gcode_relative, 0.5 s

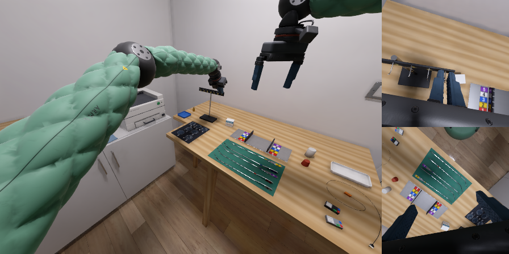R 536 -353 416, 0 0 -100, 0 100 0, 110. L 996 -368 255, 34 -48 -81, -78 -62 4, 8. Camera 151 -21 527, 83 -13 -54, -16 -99 0

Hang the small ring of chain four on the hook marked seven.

T2 G91 G1 X0.2 Y-0.3 Z-0.1 A0.0 B0.0 C0.0 S15.0
